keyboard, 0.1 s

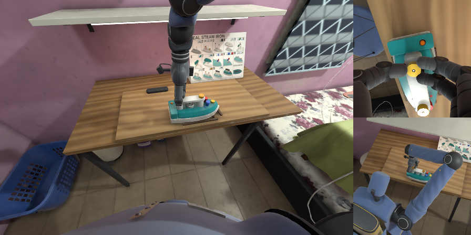R 12 347 420, 0 100 0, 8 0 100, 14, tips 0 -19 157, 15 17 159, -15 19 160. Base. Head 3 48. Camera 479, 0 74 67, 100 0 0

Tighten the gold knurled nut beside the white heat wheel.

> w1 e10 x14 middle 0 -1 0
